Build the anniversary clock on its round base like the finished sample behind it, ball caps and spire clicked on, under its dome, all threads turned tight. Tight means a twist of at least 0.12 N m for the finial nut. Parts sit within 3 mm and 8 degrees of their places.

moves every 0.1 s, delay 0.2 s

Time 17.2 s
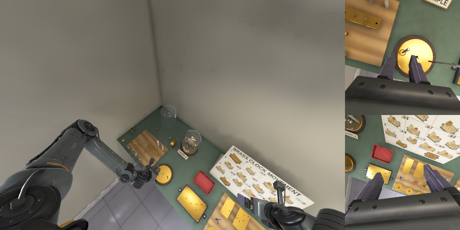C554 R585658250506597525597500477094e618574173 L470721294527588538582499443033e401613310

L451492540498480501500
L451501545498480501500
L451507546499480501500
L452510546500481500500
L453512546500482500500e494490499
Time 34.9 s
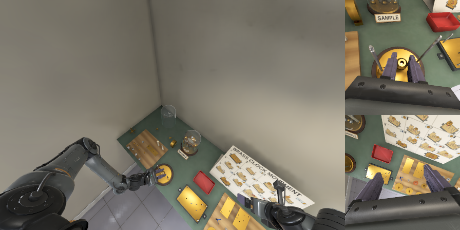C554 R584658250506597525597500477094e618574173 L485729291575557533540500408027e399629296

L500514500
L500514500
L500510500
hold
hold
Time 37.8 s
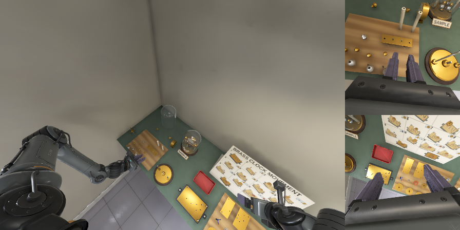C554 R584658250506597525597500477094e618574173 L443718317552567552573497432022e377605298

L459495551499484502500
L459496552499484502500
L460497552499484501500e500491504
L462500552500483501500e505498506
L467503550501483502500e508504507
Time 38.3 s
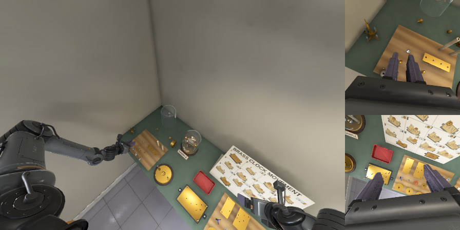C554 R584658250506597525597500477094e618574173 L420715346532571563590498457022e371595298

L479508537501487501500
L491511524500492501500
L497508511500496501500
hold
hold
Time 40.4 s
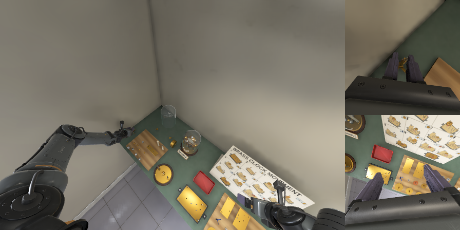C554 R584658250506597525597500477094e618574173 L408732382513571570598500482022e390613304

hold
hold
hold
hold
hold
hold
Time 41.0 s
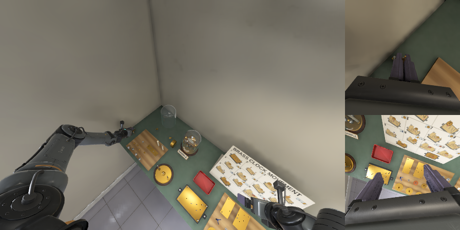C554 R584658250506597525597500477094e618574173 L408732382513570570598500482007e390613304

L501490496
L504480491500501500500
L511471483499504500500
L522468471499507500500
L530466463499509500500
L535466459499509500500
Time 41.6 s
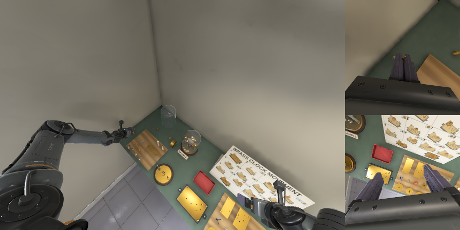C554 R584658250506597525597500477094e618574173 L412722376515571569598500478007e383605304

L537467458500509500500
L539469457500509499500
L539471456500509499500
L539472457500510500500
L540475456500510500500e497493499
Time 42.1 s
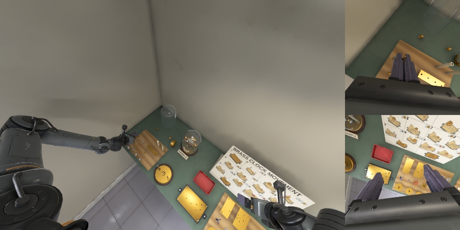C554 R584658250506597525597500477094e618574173 L431704353526572565593500463007e371591300

L541477455500509500500
L542479454501509499500
L541483453501510499500
L542487452501510500500
L543492452501510500500
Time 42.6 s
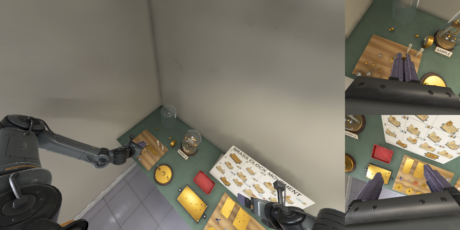C554 R584658250506597525597500477094e618574173 L453691327537571559585500447007e370589299

L543501452501510499500e528537509
L542511453501510499500e535545507
L538525458501510499500e538548501
L531539464501509499500e536545496
L522548475501507499500
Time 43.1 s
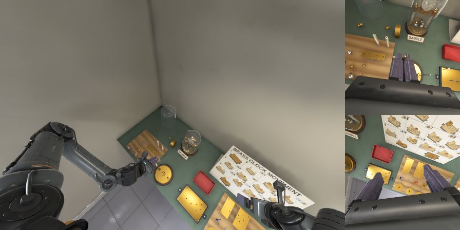C554 R584658250506597525597500477094e618574173 L476692301548570552573501432007e382606302

L513551486501505500500
L505542494
L501528498500501500500
L500514500
hold
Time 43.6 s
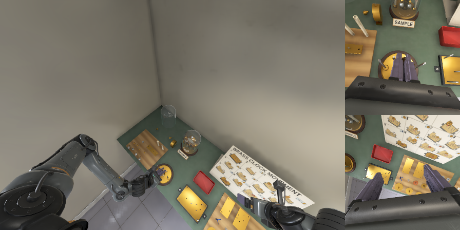C554 R584658250506597525597500477094e618574173 L485716292554569549566502425007e398625298

hold
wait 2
L499503500
L499506500
L499507499
L500506499
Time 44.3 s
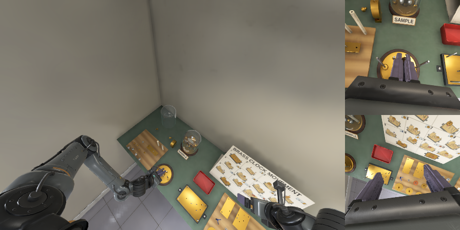C554 R584658250506597525597500477094e618574173 L484719292554569549566501425007e399627297

L500504500
L500504500500500500500
hold
hold
L500499500
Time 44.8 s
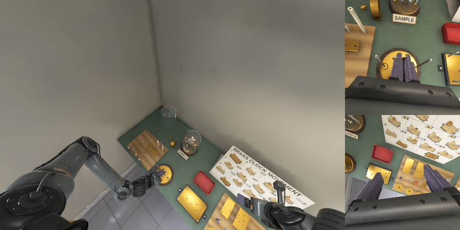C554 R584658250506597525597500477094e618574173 L484720292554568549566501425007e399628297

L500494500
L500493500
hold
L500499500
hold
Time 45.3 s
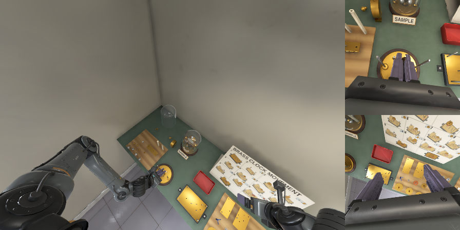C554 R584658250506597525597500477094e618574173 L484719292554569549566501425007e398627297

hold
L500503500
L500505500
L500506500
L500506500e506503500
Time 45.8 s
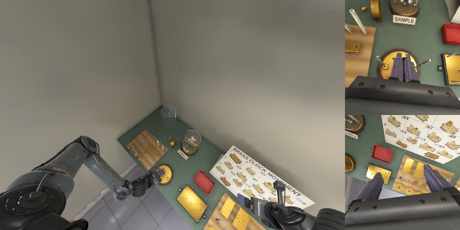C554 R584658250506597525597500477094e618574173 L484719292554569549566501425007e399627297

L500504500
hold
hold
L500498499
L500494499
L500493501
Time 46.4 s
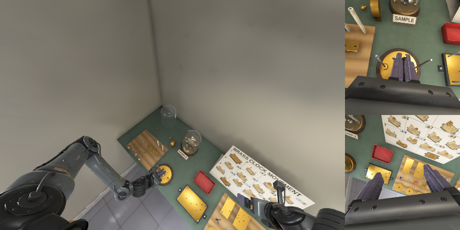C554 R584658251506597525597500477094e618574173 L484720292554568549566501425007e400628297

hold
hold
hold
hold
L500503499
L500505499500499500500
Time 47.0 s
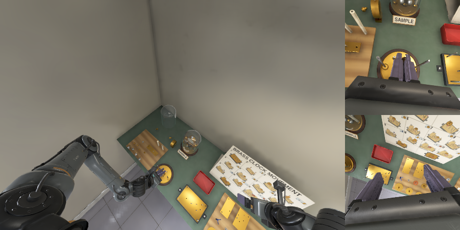C554 R584658250506597525597500477094e618574173 L484718292554569549566501425007e399627298

L500506499
L499506500
L499504501
hold
hold
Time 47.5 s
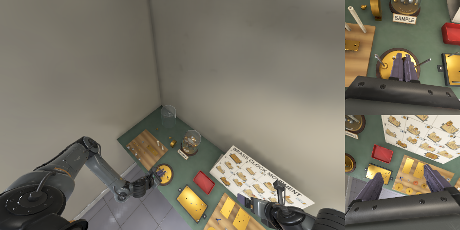C554 R584658250506597525597500477094e618574173 L484720291554568549567501425007e400628297

L499498500
L499494500
L500493501
hold
hold
hold
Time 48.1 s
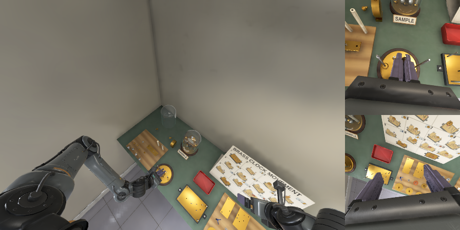C554 R584658250506597525597500477094e618574173 L484719291554569549567501425007e399627297

hold
L501503500
L501505500
L501506499
L500506500
L500504500
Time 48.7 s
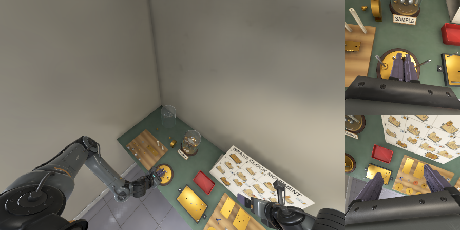C554 R584658250506597525597500477094e618574173 L484720291554568549567501425007e399628297

hold
hold
L499498500
L499494500500500500500
L500493501
hold
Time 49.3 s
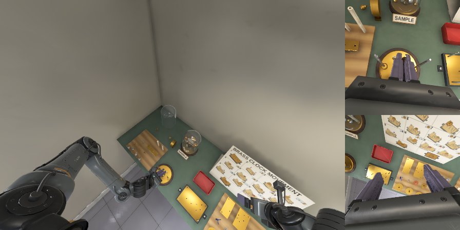C554 R584658250506597525597500477094e618574173 L484720291554569549567501425007e400628297

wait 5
L500500499
hold
hold
hold
L500503501
L500505501
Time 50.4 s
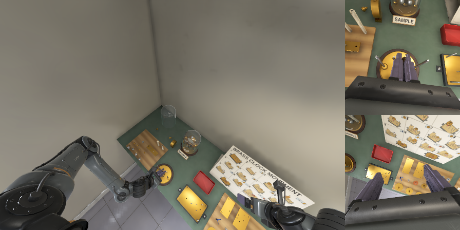C554 R584658250506597525597500477094e618574173 L484718291554568549567501426007e399628297

L500506501
L499506500
L499504500
hold
hold
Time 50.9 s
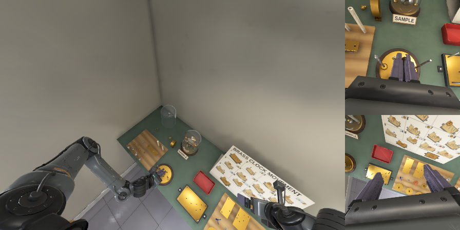C554 R584658250506597525597500477094e618574173 L485720292554568549567501426007e400628297

L499498500
L499494500
L500493501
hold
hold
hold
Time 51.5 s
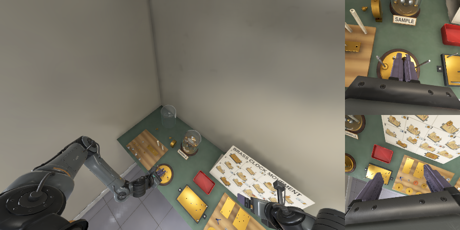C554 R584658250506597525597500477094e618574173 L484719292554568549567501426007e399627297

hold
L500503499
L499506499
L499506500
L499506500
L500504500
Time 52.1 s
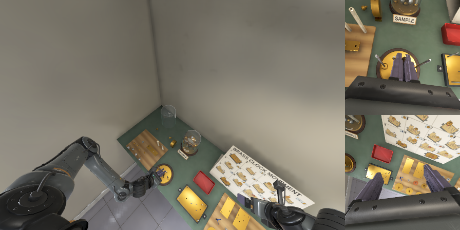C554 R584658250506597525597500477094e618574173 L484720291554568549567501426007e399628297

L500504500501500500500
hold
hold
L500499500e502498504
L500494500
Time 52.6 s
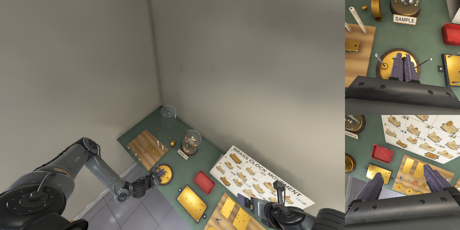C554 R584658250506597525597500477094e618574173 L484720291554567550567501426007e399629296

L500493501
hold
hold
hold
hold
L500502499
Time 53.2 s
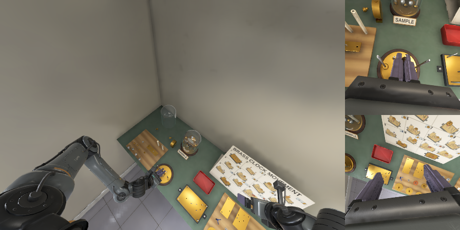C554 R584658250506597525597500477094e618574173 L484718292554568550567501426007e399628297

L501505499
L501506499
L500506500500499500500
L499504500
hold
hold
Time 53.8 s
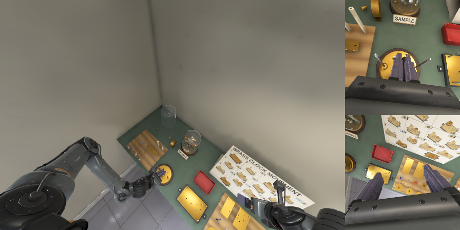C554 R584658250506597525597500477094e618574173 L484720291554567550567501426007e400629296

L499498500
L499494500
L501493500
hold
hold
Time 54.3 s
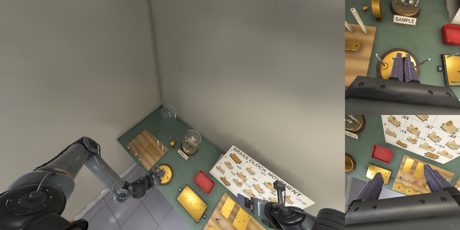C554 R584658250506597525597500477094e618574173 L484719291554568550567501426007e400628297

hold
hold
L499501500499504500500
L499502499498507499500
hold
hold
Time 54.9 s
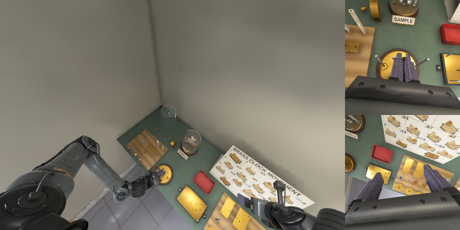C554 R584658250506597525597500477094e618574173 L484719291556568548565501424007e399627297

hold
hold
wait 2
L500503500
L500505500
L500506500
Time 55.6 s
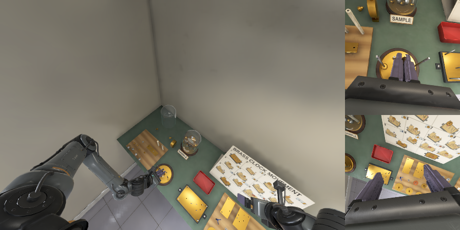C554 R584658250506597525597500477094e618574173 L484719291557568546563499422007e398626298

L499506501
hold
hold
L501500500
hold
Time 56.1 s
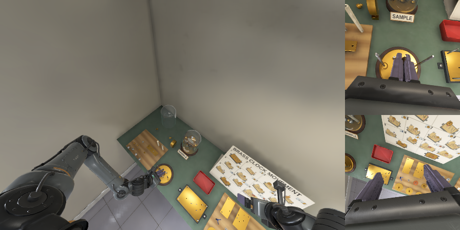C554 R584658250506597525597500477094e618574173 L484722291557568546563499422007e399627298

hold
hold
L500505500
L500509500
L500507499
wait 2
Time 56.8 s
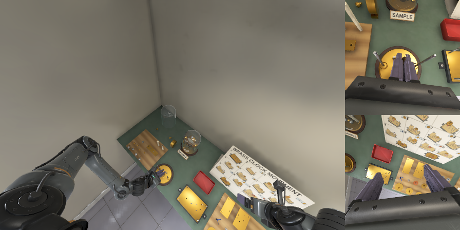C554 R584658250506597525597500477094e618574173 L484724291557568546563499422007e400628297

L500500500500501500510
hold
hold
hold
hold
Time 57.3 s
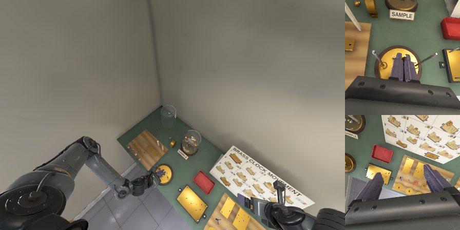C554 R584658250506597525597500477094e618574173 L484724291558568545562500422007e400628297

hold
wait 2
L492491494
L482482489499499501517
L468481493495497505500e476477507
L457484504490495508500e468462512
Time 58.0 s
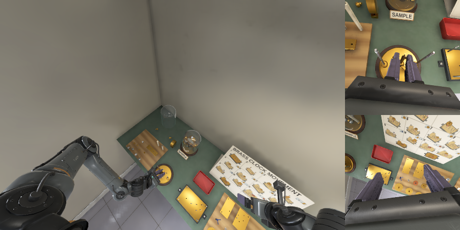C554 R584658250506597525597500477094e618574173 L482721289557568545562500422017e398627297

L448492519487494511500e463450512
L443503528485493513500e464446509
L443509534485492513500e472451506
L444514536486492514500
L447520536486492515500
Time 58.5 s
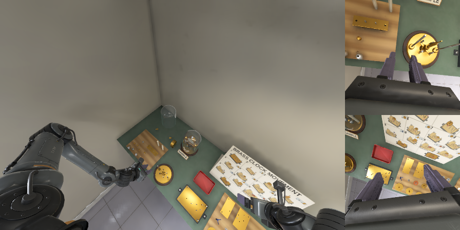C554 R584658250506597526597500477094e618574173 L456718297539586534571496429034e382607302

L453524534486491514500
L469524524490493511500
L487523513494496507500
L497515505
hold
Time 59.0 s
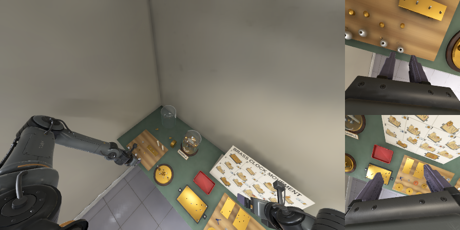C554 R584658250506597525597500477094e618574173 L433729313514597518580499440034e379597304

hold
hold
hold
hold
L502511501
L503520503
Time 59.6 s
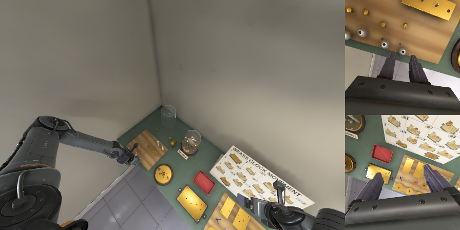C554 R584658250506597525597500477094e618574173 L433731314513598517581500441034e381599305

L503520502
L501513503
L500507501
hold
hold
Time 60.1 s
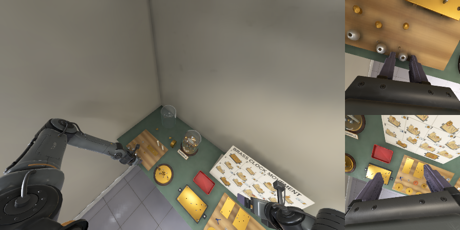C554 R584658250506597525597500477094e618574173 L434739315513598517581500441034e385605306

L500499500500500500466
hold
hold
hold
hold
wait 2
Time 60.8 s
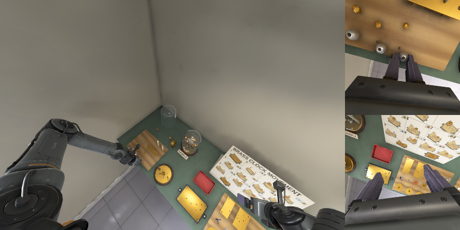C554 R584658250506597525597500477094e618574173 L434739315513598517581500441019e386605306

hold
L500489500
L502477498
L512467492500503500500
L526463485500506500500e495483504
L537462478500507500500
L544464473500507500500
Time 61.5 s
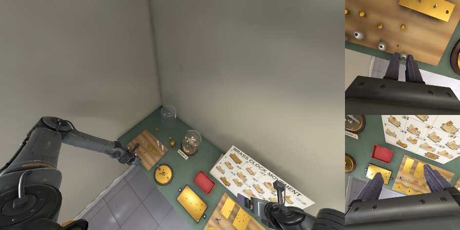C554 R584658250506597525597500477094e618574173 L434733314513598517580500441019e382600305

L548468470500507500500
L550472469500508500500
L552477469500509500500e539514517
L550486470500509500500
L536507479500506500500
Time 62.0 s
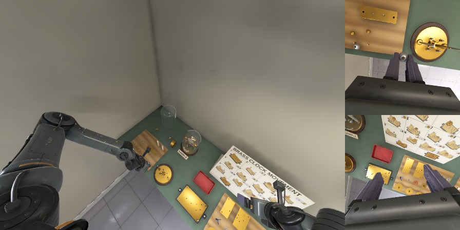C554 R584658250506597525597500477094e618574173 L459712299515598515571500429019e388599310

L518526488499504500500
L505532495
L501528499
L500523500
L500518500
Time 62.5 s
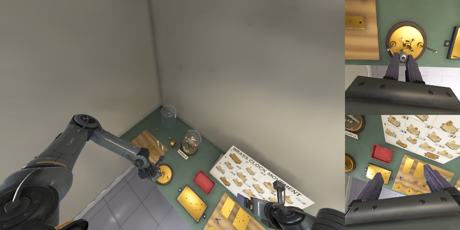C554 R584658250506597525597500477094e618574173 L475717289517598513563500422019e405609313

L499510501
hold
hold
hold
hold
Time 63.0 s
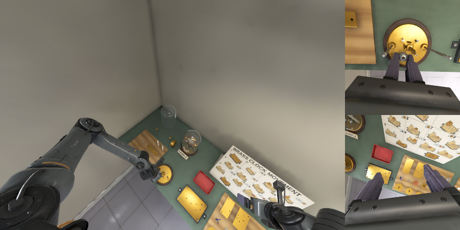C554 R584658250506597525597500477094e618574173 L475725289517598513563499422019e406613312

L500505499501500500500
L500509499
hold
hold
L499500501
hold
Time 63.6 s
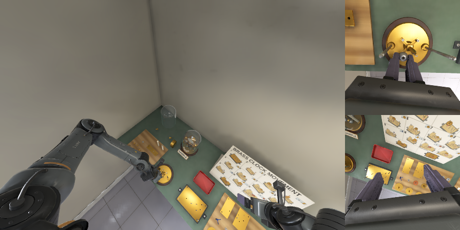C554 R584658250506597525597500477094e618574173 L475727288517598514563500422019e407614312

hold
L500501500
L500502500
L500502500
L500503500
L500503500
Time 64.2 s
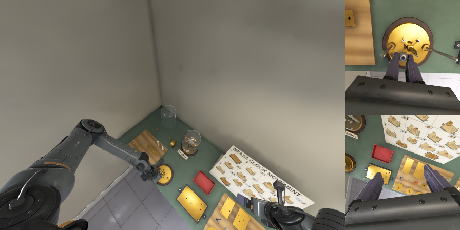C554 R584658250506597525597500477094e618574173 L475728289517598514563500422019e407614311

L500503500
hold
hold
hold
L500508500
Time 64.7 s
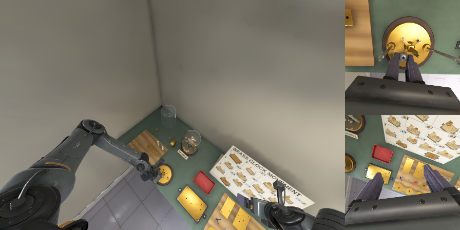C554 R584658250506597525597500477094e618574173 L475729289517598514563500422019e408615311

L500514500
L500510499
hold
hold
hold
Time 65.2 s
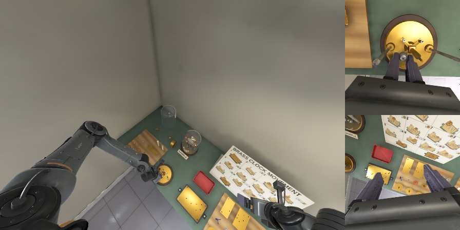C554 R584658250506597525597500477094e618574173 L475733289517598514563500422019e409617310

L500500500500500500510
L500500500500500500506
hold
hold
hold
hold
